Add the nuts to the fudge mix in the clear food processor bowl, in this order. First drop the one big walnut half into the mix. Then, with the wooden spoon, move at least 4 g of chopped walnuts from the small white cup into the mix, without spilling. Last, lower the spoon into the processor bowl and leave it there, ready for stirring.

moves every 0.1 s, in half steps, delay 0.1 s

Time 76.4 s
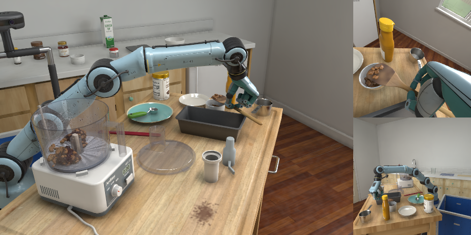C526 R555629526470595504585525546000t522543628i523566629m508553575r488552567l474550561e441586495

R500498498510500506500
hold
hold
hold
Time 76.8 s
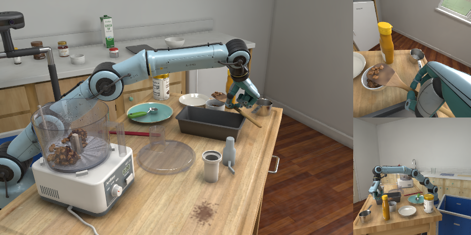C526 R555628525468594508585525547000t522543628i523566629m508553575r488552567l474550561e443588494

hold
hold
hold
hold
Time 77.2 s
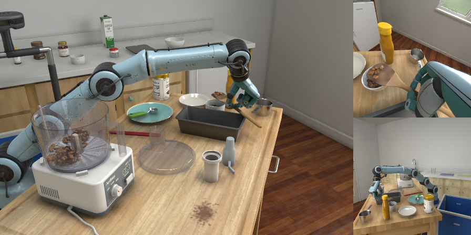C526 R555628525468594508585525547000t522543628i523566629m508553575r488552567l474550561e443588494

hold
hold
hold
hold
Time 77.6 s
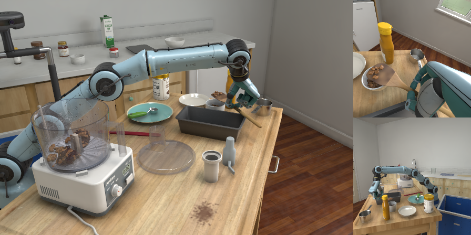C526 R555628526468594508585525547000t522543628i523566629m508553575r488552567l474550561e443588494

hold
hold
hold
hold
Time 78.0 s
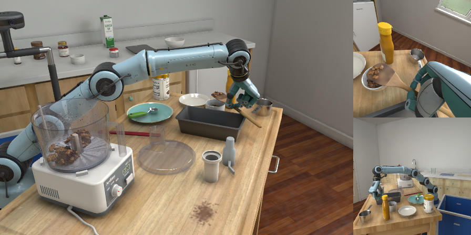C526 R555628526468594508585525547000t522543628i523566629m508553575r488552567l474550561e443588494

hold
hold
hold
hold
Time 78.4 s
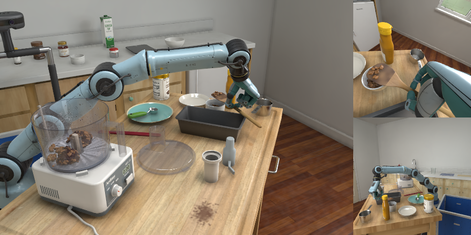C526 R555628526468594508585525547000t522543628i523566629m508553575r488552567l474550561e443588494

hold
hold
Rt501518490
hold
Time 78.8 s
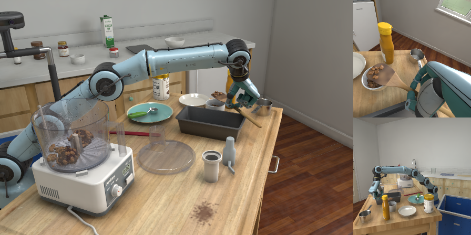C526 R555628526468594508585525547000t522543628i523566629m508553575r488552567l474550561e443588494

hold
hold
hold
hold
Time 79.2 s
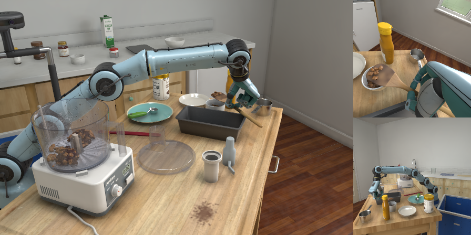C526 R555628526468594508585525547000t522543628i523566629m508553575r488552567l474550561e443588494

hold
hold
hold
hold
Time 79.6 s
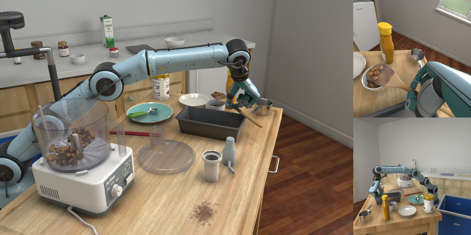C526 R555628526468594508585525547000t522543628i523566629m508553575r488552567l474550561e443588494

hold
hold
hold
hold
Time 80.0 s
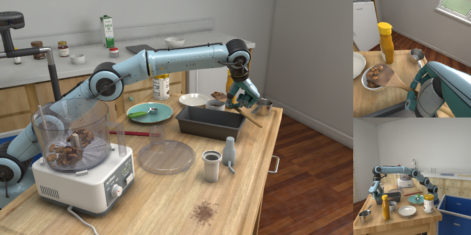C526 R555628526468594508585525547000t522543628i523566629m508553575r488552567l474550561e443588494

hold
hold
hold
hold
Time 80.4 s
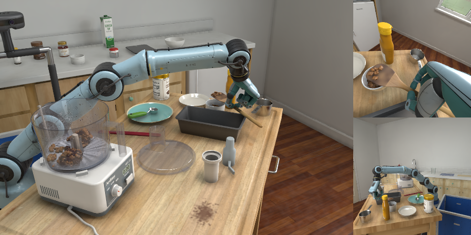C526 R555628526468594508585525547000t522543628i523566629m508553575r488552567l474550561e443588494

R484490496500500502500
R469480491501500504500
R450466484500500508500
R437456479501500510500
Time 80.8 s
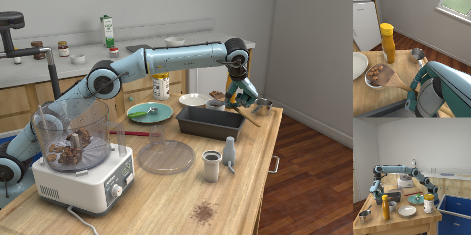C526 R552627525467594509584525547000t522543628i523566629m508553575r488552567l474550561e441586494

R426450468501498510500
R417442457500498508500
R410436440
R407434427501500504500
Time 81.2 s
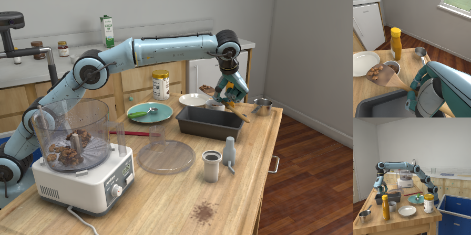C526 R538618519462592509582530548000t522543628i523566629m508553575r488552567l474550561e429573490

R405432419501500504500
R404432415
R405432413
R406430408
